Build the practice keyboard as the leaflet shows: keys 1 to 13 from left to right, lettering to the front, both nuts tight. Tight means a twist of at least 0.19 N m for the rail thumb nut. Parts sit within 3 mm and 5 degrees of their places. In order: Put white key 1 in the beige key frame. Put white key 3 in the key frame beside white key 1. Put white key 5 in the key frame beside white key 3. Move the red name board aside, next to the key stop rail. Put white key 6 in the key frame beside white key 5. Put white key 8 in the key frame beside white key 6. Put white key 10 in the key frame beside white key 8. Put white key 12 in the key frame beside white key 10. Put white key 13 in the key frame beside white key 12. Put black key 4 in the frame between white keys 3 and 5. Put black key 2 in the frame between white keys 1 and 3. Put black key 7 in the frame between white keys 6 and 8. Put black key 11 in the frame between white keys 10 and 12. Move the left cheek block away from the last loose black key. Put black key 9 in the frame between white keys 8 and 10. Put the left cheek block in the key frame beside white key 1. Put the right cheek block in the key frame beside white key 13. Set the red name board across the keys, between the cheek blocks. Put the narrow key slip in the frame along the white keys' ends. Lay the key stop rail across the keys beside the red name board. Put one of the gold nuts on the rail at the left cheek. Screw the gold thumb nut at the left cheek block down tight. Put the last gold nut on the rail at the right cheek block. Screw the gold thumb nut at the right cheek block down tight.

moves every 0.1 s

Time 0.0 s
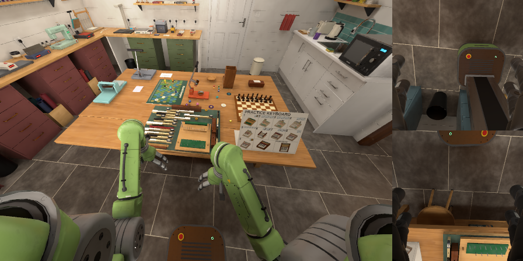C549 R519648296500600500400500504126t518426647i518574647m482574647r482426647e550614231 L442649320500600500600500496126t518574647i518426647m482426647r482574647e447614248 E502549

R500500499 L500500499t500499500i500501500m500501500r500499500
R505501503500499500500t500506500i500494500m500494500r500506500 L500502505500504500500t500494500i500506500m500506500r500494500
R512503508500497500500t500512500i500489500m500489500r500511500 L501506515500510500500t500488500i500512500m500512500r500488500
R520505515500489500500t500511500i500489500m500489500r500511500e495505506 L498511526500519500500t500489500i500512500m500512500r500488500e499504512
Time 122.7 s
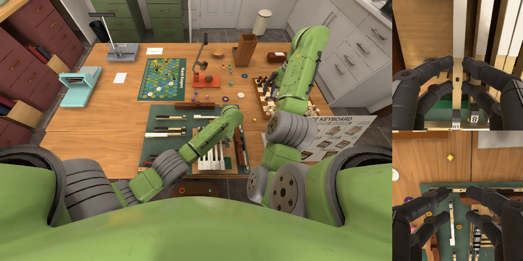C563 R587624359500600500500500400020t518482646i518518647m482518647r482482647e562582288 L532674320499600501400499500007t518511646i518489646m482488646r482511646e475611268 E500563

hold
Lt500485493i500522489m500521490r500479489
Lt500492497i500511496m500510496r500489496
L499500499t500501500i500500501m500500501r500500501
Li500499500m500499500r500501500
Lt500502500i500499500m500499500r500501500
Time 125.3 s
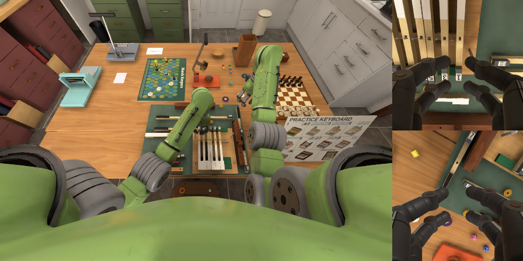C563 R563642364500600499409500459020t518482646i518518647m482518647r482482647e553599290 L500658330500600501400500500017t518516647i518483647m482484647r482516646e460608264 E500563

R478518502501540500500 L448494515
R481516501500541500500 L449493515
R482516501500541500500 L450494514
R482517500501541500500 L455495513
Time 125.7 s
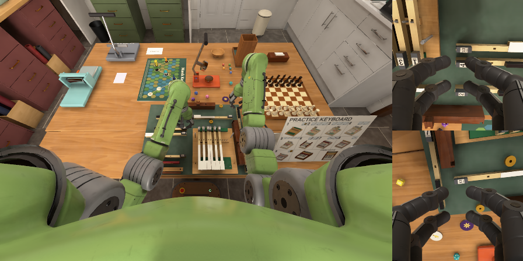C563 R554650365500600499401500516020t518482646i518518647m482518647r482482647e549607291 L478656337501600500400501500017t518516647i518483647m482484647r482516646e454608265 E500563

R482517500501541500500 L462496511
R482517500500541501500 L472500508
R482518501500540501500 L481506505
R482519500500540500500 L490507502
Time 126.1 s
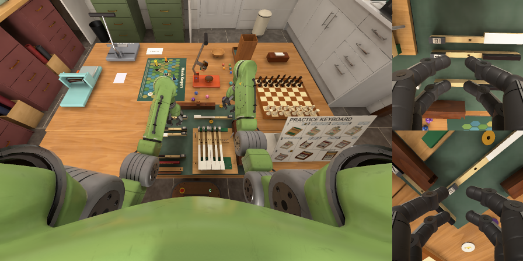C563 R547657365500600499427500568020t518482646i518518647m482518647r482482647e547615291 L466656341501600500400501500017t518516647i518483647m482484647r482516646e452608266 E500563

R481520500501541500500
R482519499501540500500
R486516499500539500500
R488513499500533500500
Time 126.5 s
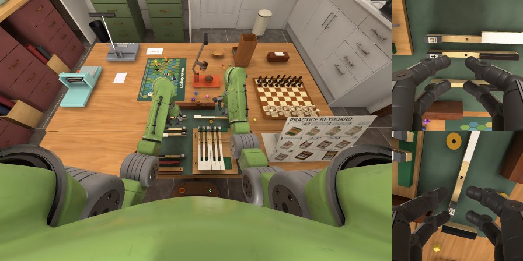C563 R540665366500600500470500595020t518482646i518518647m482518647r482482647e544621291 L465657341500600500400500500017t518516647i518483647m482484647r482516646e452609266 E500563

R489513500501524500500
R490515499501514500500
R493515499
R495511499
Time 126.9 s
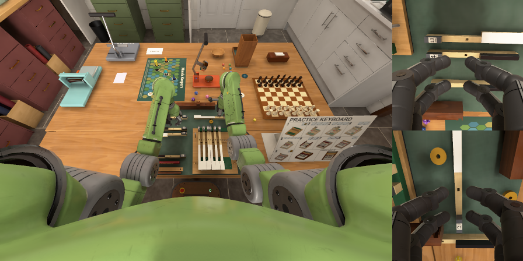C563 R536672366500600500500500600020t518482646i518518647m482518647r482482647e542624290 L465657341500600500400500500017t518516647i518483647m482484647r482516646e452609266 E500563

R498505499
hold
hold
hold
hold
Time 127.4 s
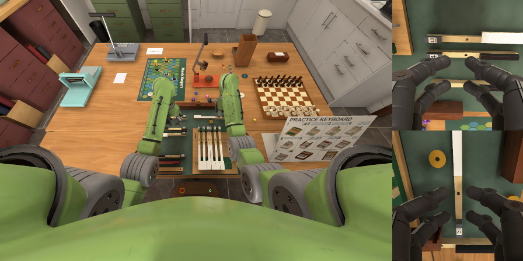C563 R535673366500600500500500600020t518482646i518518647m482518647r482482647e542625290 L465657341500600500400500500017t518516647i518483647m482484647r482516646e452609266 E500563

R499506500e500495499
R498513500e500496499
R498515500e500500499
R498514499500500501500e500504499
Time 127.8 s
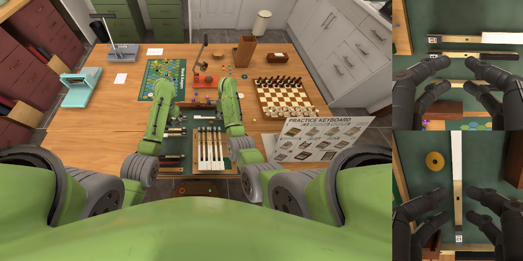C563 R535678366500600500500500600020t518482646i518518647m482518647r482482647e542625290 L465659341500600500400500500017t518516647i518483647m482484647r482516646e452610266 E500563

R499512499
R500512499
R501511499
R500509499
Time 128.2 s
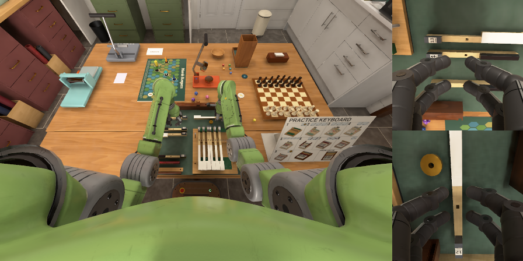C563 R534684366500600500500500600020t518482646i518518647m482518647r482482647e542626289 L465658341500600500400500500017t518516647i518483647m482484647r482516646e452609266 E500563

R500505499
hold
hold
Rt500502500i500497500m500497500r500503500
Rt500504500i500495500m500495500r500505500
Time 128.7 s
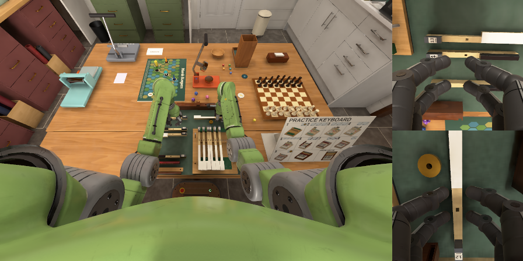C563 R534685366499600500500500600019t518483646i518517647m482517647r482483647e542626289 L465658341500600500400500500017t518516647i518483647m482484647r482516646e452609266 E500563

Rt500504500i500495500m500495500r500505500
Rt500504500i500495500m500495500r500505500
Rt500504500i500495500m500495500r500505500
Rt500504501i500494500m500494500r500506500
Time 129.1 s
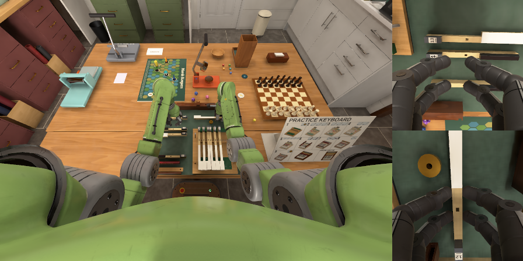C563 R534685366499600500500500600010t518487647i518513647m482513647r482487647e542626289 L465658341500600500400500500017t518516647i518483647m482484647r482516646e452609266 E500563

Rt500503499i500494498m500494498r500506498
Rt500509496i500485493m500485493r500515493
Rt500515492i500477487m500477487r500524487
Rt500516491i500476486m500476486r500525486
Ri500477488m500477488
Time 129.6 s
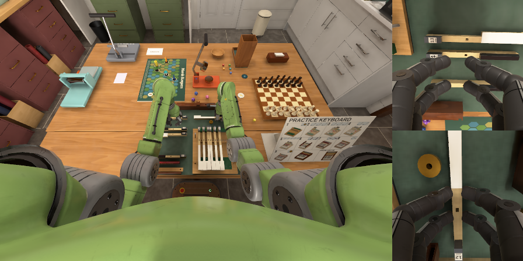C563 R534686366499600500500500600007t518488646i518511646m482511646r482488647e542626289 L465658341500600500400500500017t518516647i518483647m482484647r482516646e452609266 E500563

Rt500515492r500524487
Rt500515493
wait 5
R501498499
hold
